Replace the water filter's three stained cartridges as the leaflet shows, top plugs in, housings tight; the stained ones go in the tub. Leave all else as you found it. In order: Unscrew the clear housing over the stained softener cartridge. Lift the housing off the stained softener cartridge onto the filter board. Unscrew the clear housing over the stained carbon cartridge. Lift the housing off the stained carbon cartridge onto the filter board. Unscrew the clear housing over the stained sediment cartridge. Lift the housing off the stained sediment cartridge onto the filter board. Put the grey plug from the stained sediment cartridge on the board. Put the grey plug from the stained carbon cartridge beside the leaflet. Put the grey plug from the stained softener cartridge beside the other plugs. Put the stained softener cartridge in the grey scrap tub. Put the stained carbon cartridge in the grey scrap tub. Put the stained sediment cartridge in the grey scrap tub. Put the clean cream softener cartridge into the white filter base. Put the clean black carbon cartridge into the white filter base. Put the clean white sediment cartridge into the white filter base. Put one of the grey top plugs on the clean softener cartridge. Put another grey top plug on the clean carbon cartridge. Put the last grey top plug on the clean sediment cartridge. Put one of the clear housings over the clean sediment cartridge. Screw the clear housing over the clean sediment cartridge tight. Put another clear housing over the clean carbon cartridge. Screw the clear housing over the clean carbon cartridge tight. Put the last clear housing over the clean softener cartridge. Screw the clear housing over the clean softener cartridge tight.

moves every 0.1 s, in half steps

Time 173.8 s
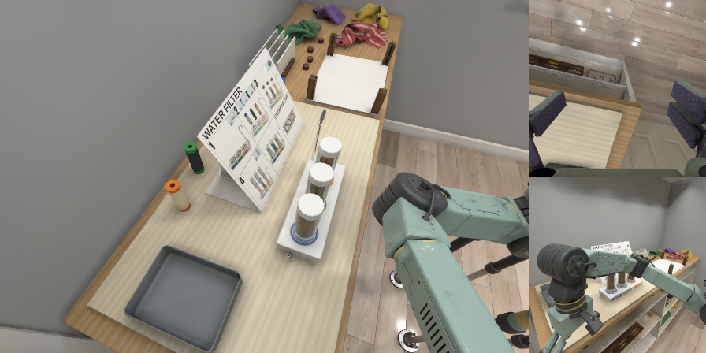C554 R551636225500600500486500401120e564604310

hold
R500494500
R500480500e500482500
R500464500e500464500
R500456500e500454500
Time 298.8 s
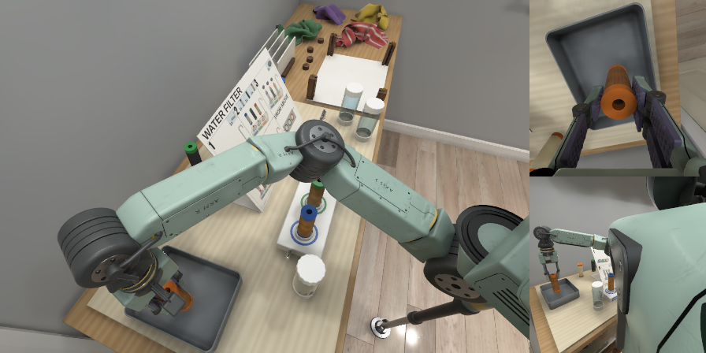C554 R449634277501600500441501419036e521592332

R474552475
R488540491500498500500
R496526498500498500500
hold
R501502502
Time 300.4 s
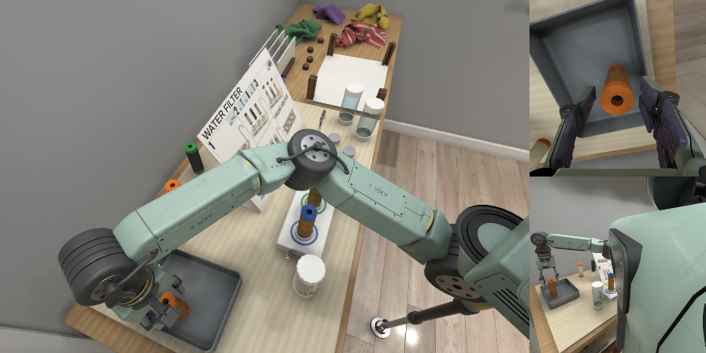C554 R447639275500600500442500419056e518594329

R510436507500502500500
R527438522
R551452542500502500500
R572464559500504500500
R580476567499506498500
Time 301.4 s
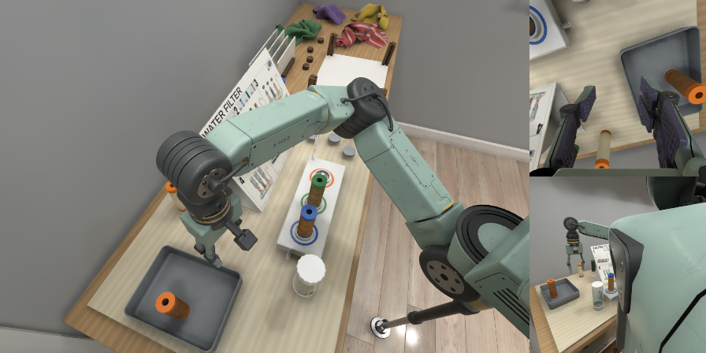C554 R479621301499600500436499423056e547585356

R584494569500508497500
R583492568500506497500
R584492569500506497500
R585492567500506497500
R585492567499506498500
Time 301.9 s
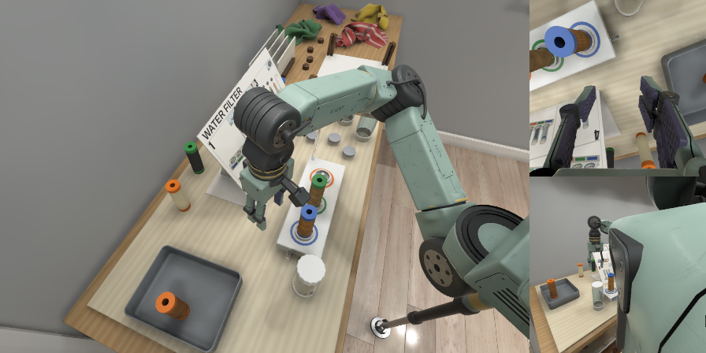C554 R502619319499600500431500428056e571587369

R586494568499506498500
R583496568500506497500e598518521
R583500568500506497500e614498505
R583506568502506499500e619500499
R573512558e607498490
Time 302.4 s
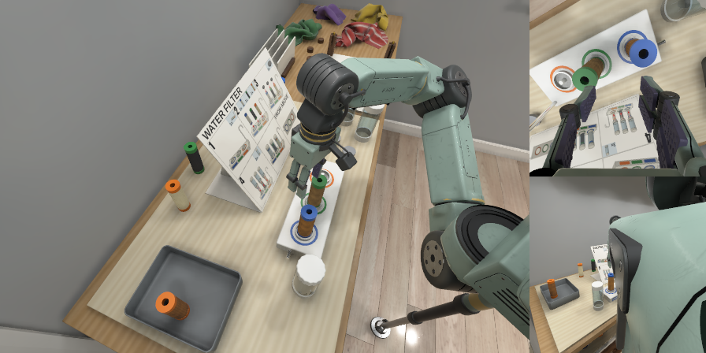C554 R524619337499600500427500431056e600591373

R551514542499502498500e579500489
R531512524e544502492
R512506509
R502502503502500499500
hold
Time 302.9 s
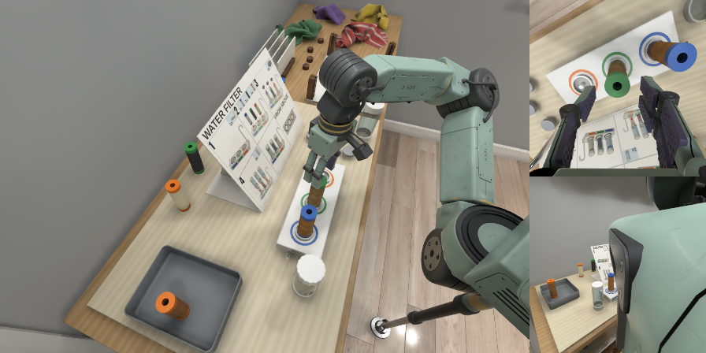C554 R532621343500600500427500432056e611591372

hold
R500514500
R500530500
R498544501
R500550503
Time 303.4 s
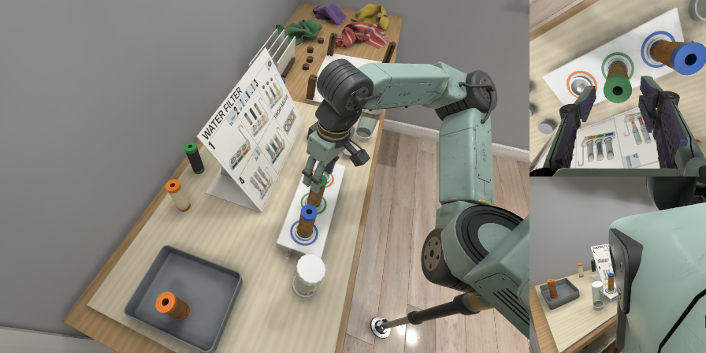C554 R532627343500600500427500432056e612594373

R501544502
R500530500
R500514500
hold
hold
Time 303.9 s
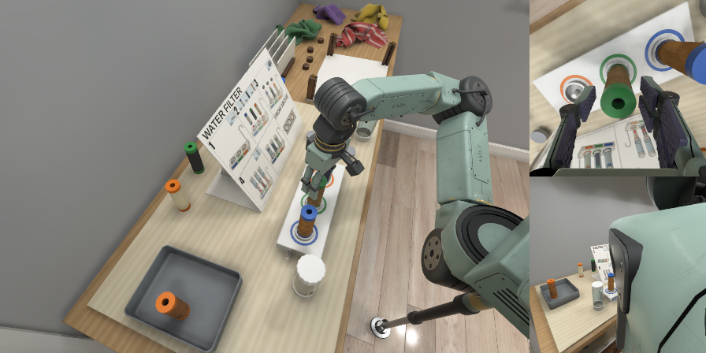C554 R532634343500600500427500432056e613598374

R500500500500500500471
hold
hold
hold
hold
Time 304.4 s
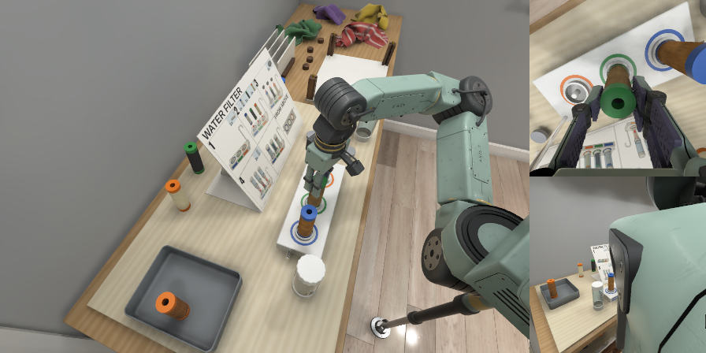C554 R532634343500600500427500432036e613598374

hold
hold
hold
hold
hold
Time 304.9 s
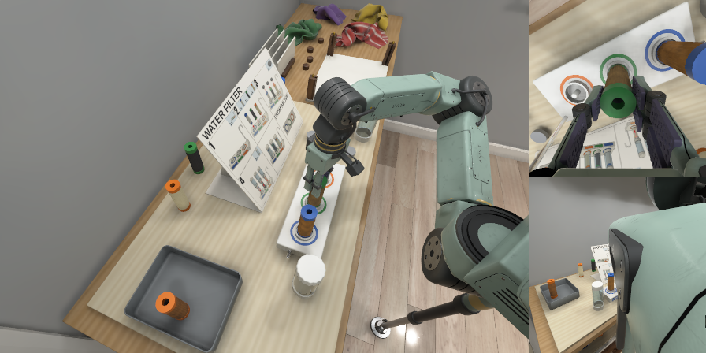C554 R532634343500600500427500432036e613598374

R500476500
R499454498
R489442496
R476446491500502500500
R447456480e446454491
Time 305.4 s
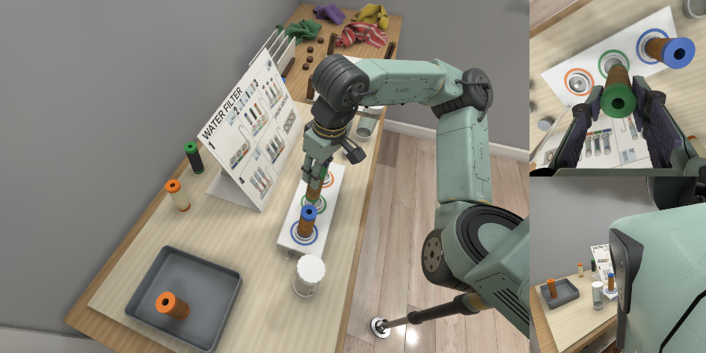C554 R528622342500600500426500433036e609592373

R423470467500502500500e422452489
R409482455500504500500e408456487
R405492446501506502500e404462482
R407498439501506502500e395484486
R408498437500506503500e385502486
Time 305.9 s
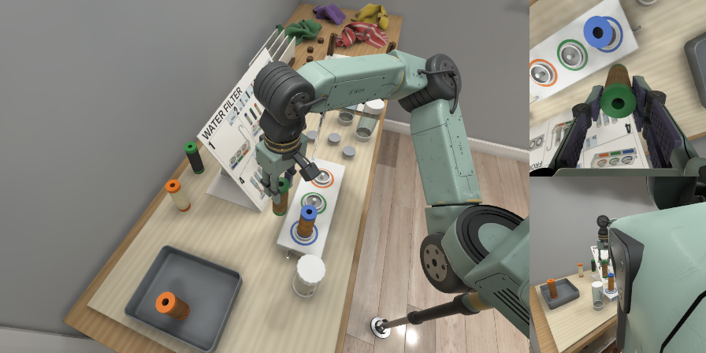C554 R504618328501600501423501436036e583582369

R409502438500506503500
R408502437500506503500
R406502435500506503500e391512464
R409504435500506503500e393520460
R409508438498506501500
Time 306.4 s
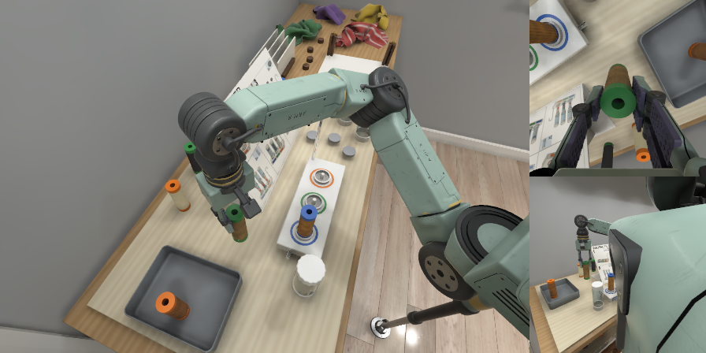C554 R480619312501600500420501440036e555583360

R408508437500506500500
R405510436501506502500
R406516441500506503500
R411524451500506503500
R420534463
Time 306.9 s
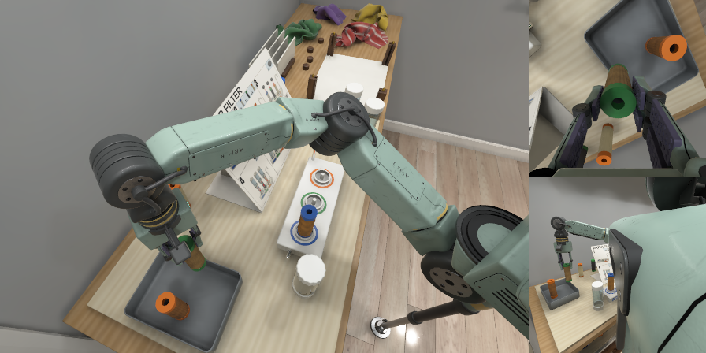C554 R456623297501600500417501445036e532585343

R433556478501504502500
R449574488
R470576497500502503500
R486564501500502503500
R497546502
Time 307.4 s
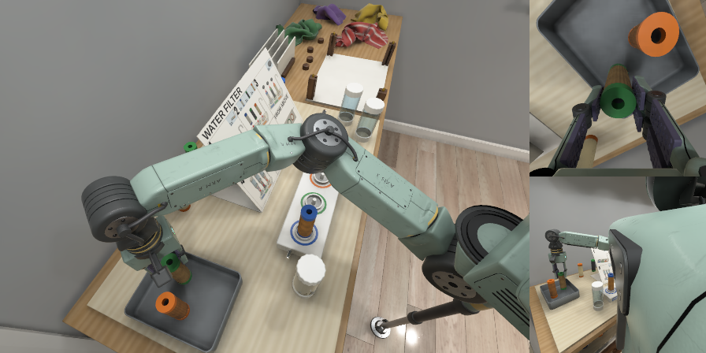C554 R446639294500600500415500447036e524593338

R500528500
R500514500
hold
hold
R501502502500500500520
hold
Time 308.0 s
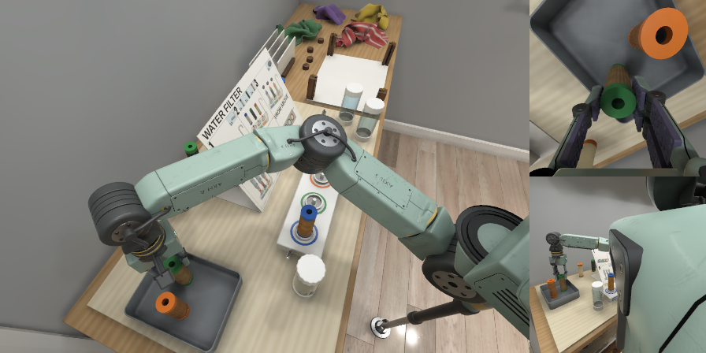C554 R447642294500600500415500447037e524595339

hold
hold
hold
hold
R500484500
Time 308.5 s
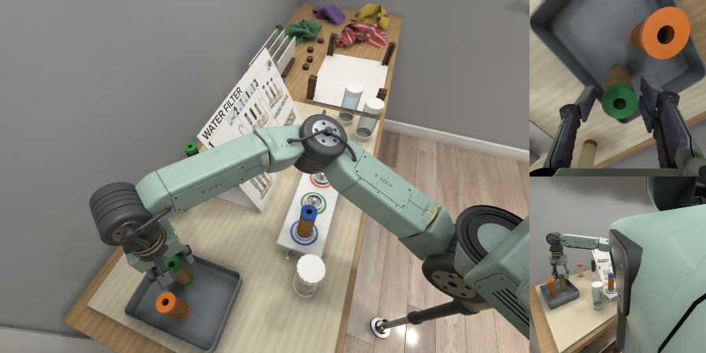C554 R447642295500600500415500447056e524595339

R500460500
R506438501
R516430505500496500500
R541440514500492500500
R572454526500490500500
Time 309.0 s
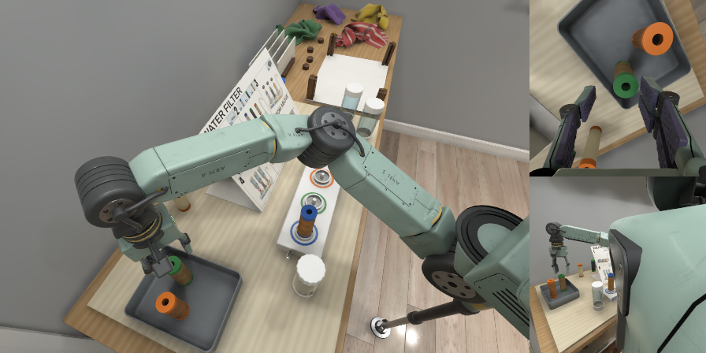C554 R451628296500600500417500444056e527588339

R595468534500488500500
R606476538499484498500
R607482540500482497500
R610484540500482497500e587490560
R610486540500480497500e589496556
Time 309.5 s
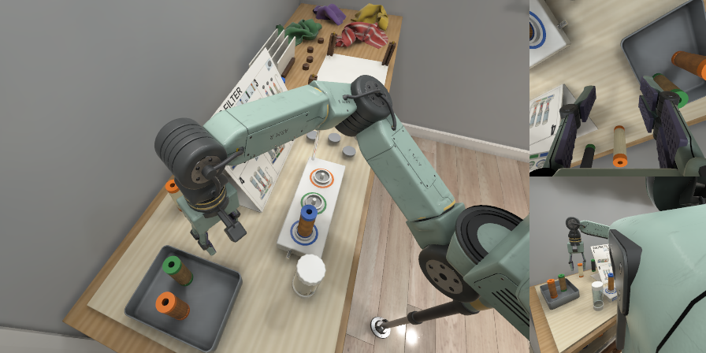C554 R478621306499600500426499433056e549584357

R609488539500480497500
R608490537499482496500
R609494539499482496500
R609498539499482498500
R608504537499486498500
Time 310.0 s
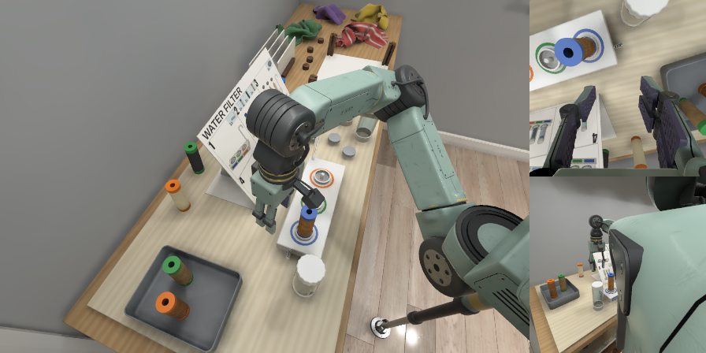C554 R506619316499600500438499421056e572588370

R598510534500488497500e590522527
R574514525500492497500e583500511
R544512512500496497500e558492501
R521506504e526494498
R504502502e504496499
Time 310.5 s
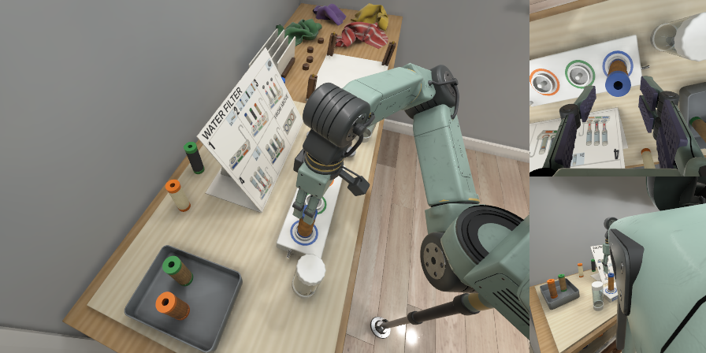C554 R523621321499600500443500418056e591590373

hold
hold
R500516500
R500530500
R500544500
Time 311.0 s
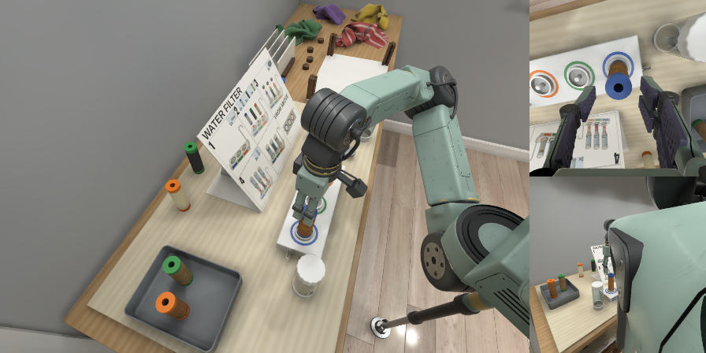C554 R523624321500600500443500418056e590592374

R500550497
R500544497
R500532500
R500516500
hold
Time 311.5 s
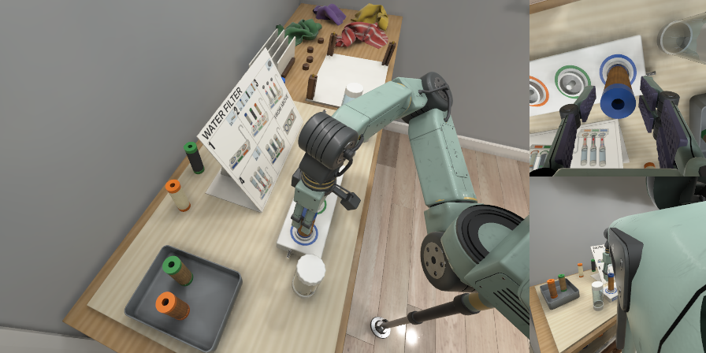C554 R523634321500600500443500418056e591596376

hold
R501500502500500500471
hold
R500500500
hold
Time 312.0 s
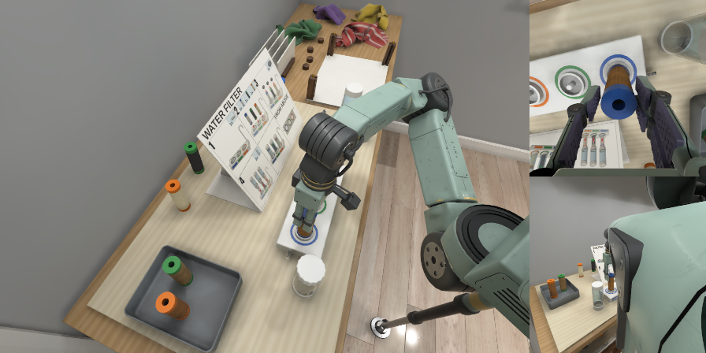C554 R523634321500600500443500418040e591596376

hold
hold
hold
hold
hold
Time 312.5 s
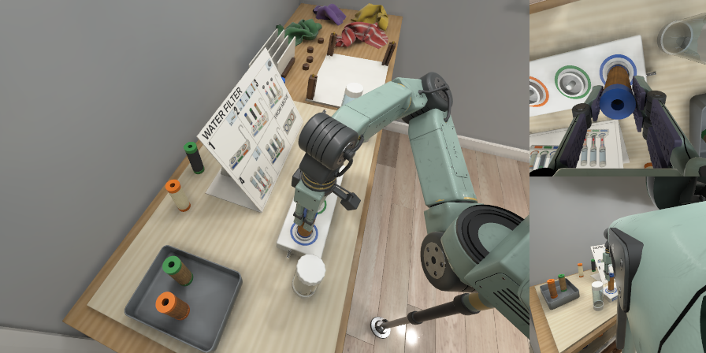C554 R523634321500600500443500418036e591596376

hold
R500474500
R497450500
R487440492
R474446485500498500500e468460481
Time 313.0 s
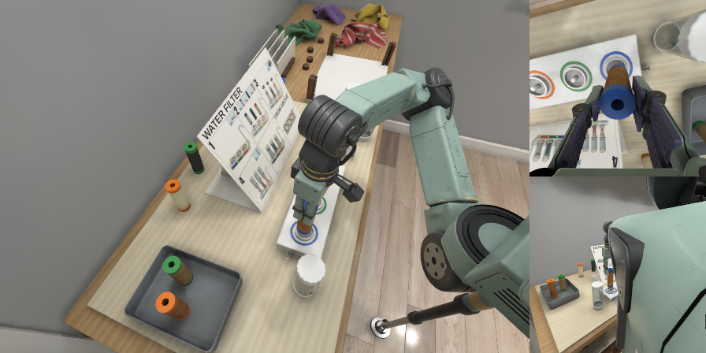C554 R521624320500600500443500418036e589592374

R449458468e444456475
R426474455500498500500e420460470
R411486444500496500500e405464463
R403494440
R402500439500496503500
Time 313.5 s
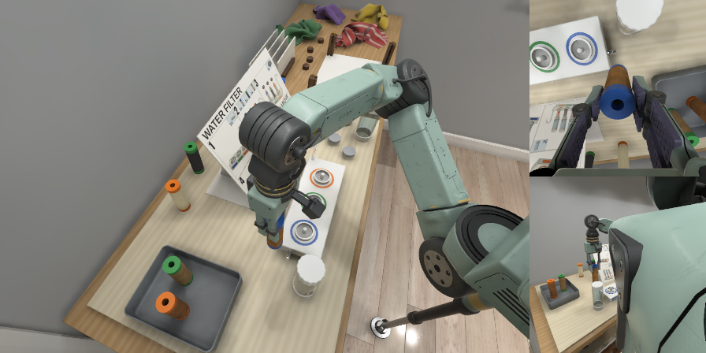C554 R500619307501600500446501416036e568582365

R402504439500496503500e388512457
R402508439500496503500e388522454
R402512439500496503500
R407518442500496503500
R416530448500496503500
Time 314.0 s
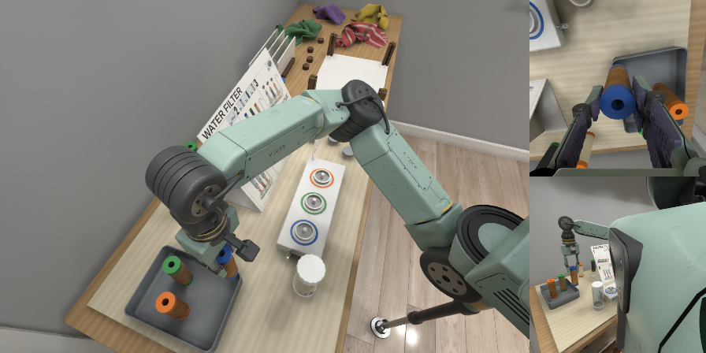C554 R475622291501600500449500414036e541584351

R437556462500496503500
R456578475
R477580490500498503500
R492568496
R497548500
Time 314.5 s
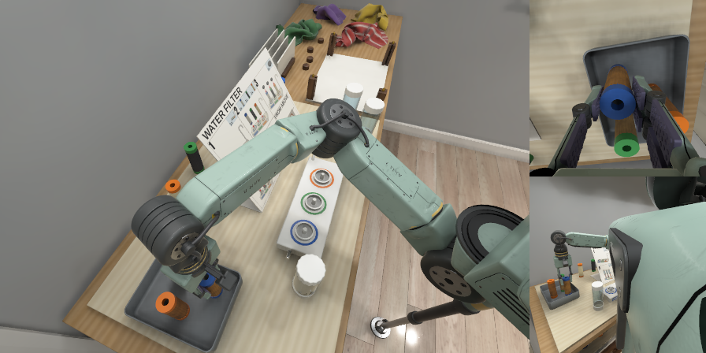C554 R467639286500600500451500413036e532592347

R500530500500498500500
R501514502
R501504502500500500500
hold
hold
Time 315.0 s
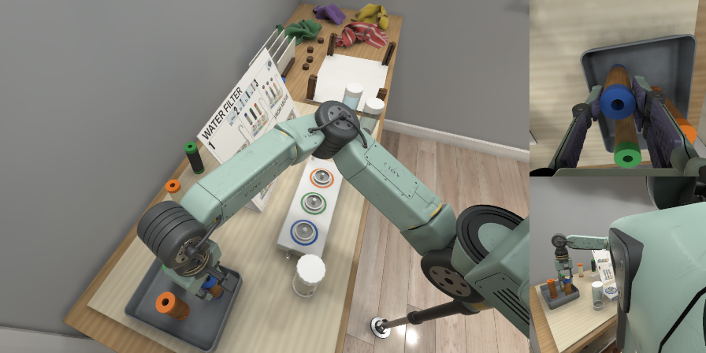C554 R467642287500600500451500413036e532594348

R500502500500500500520
hold
hold
hold
hold
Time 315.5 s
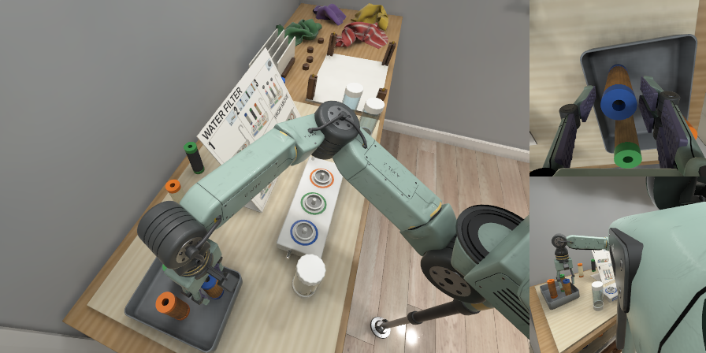C554 R467642287500600500451500413056e532594348

hold
R500496500
R500476500
R500454500
R498442504503502500500
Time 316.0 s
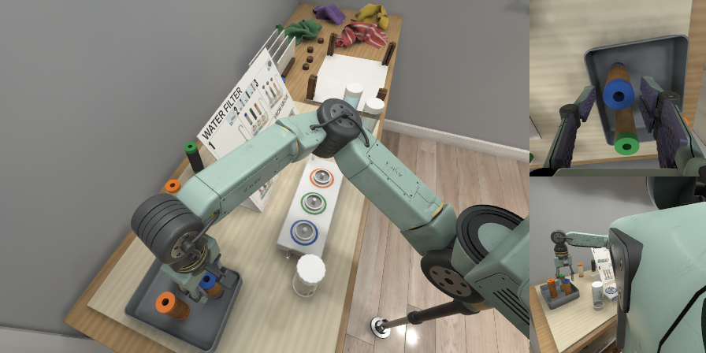C554 R467636287499600500451500413056e532592348

R492440513503506500500
R479450536504510502500
R468464557505514504500
R459482576509518506500
R453492588510524507500
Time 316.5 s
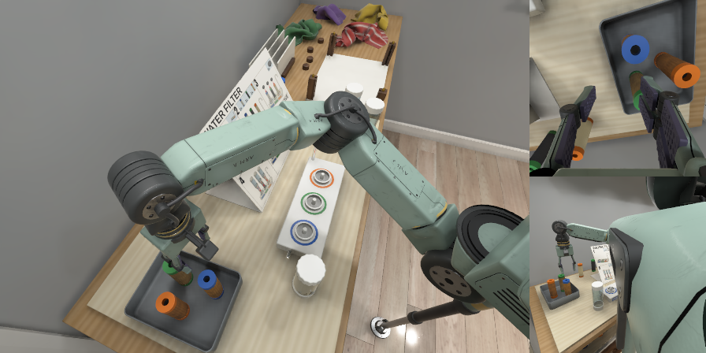C554 R459626300497600506440503420056e534587346

R452500593512526509500
R452504593512528509500
R452506593513528510500
R452508593512530513500
R452508593512528513500
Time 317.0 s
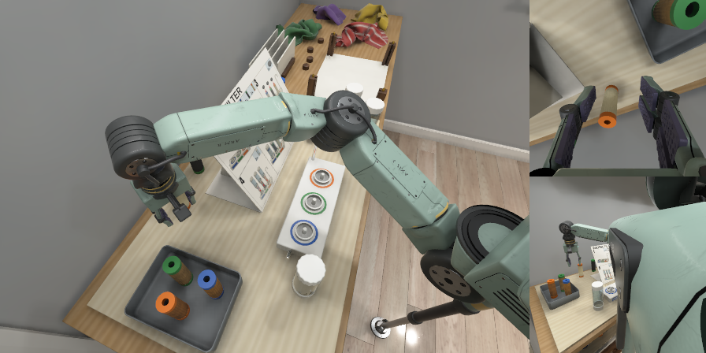C554 R447627325491598517421504439056e534587347

R452510593511526512500
R454512589508522511500
R456514588508520511500
R466512571506514508500
R476508545505508506500
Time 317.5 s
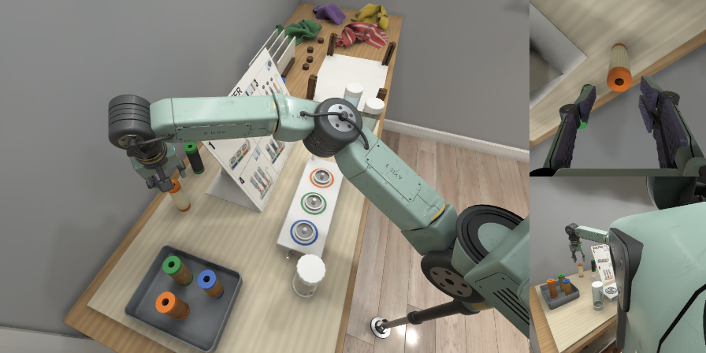C554 R436630347488596525411501454056e531590345

R488506521
R496502508
hold
hold
R499516496
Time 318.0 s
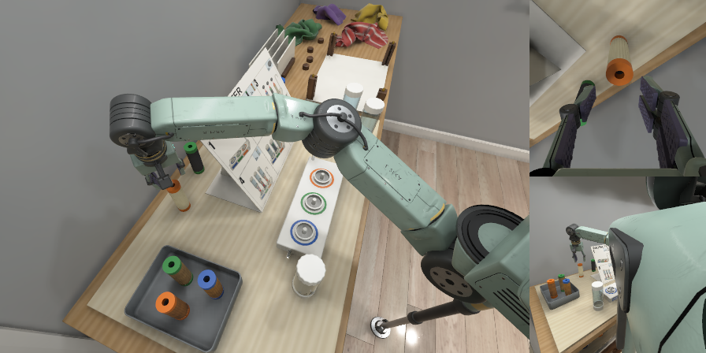C554 R435630349486595526411500454056e531590345

R499532496
R499546496
R500548497
R499542498
R500532500
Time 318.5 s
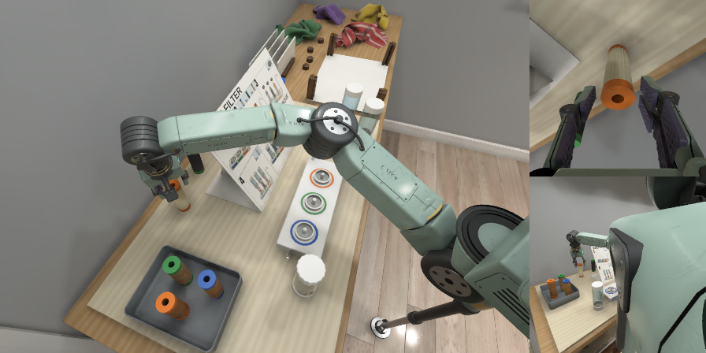C554 R435641348487595527411500454056e531595348

R500516500
hold
R500500500
R500500500500500500471
hold
hold
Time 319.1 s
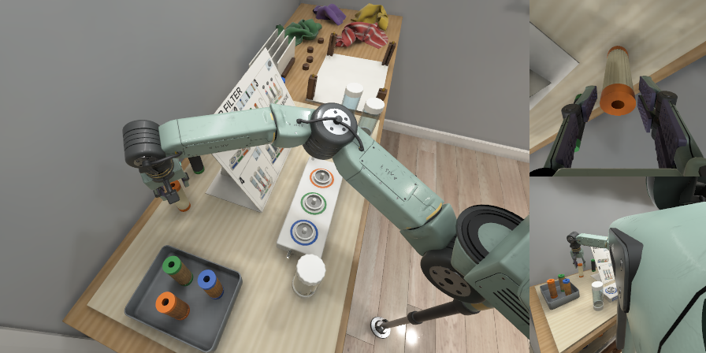C554 R435643348486595527411500454049e531595349

hold
hold
hold
hold
hold
